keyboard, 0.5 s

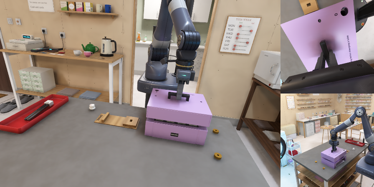R 181 262 614, 0 100 1, 19 0 98, 15. Base. Camera 1290, 2 39 92, 100 -6 0

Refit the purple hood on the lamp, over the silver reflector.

> f13 x9
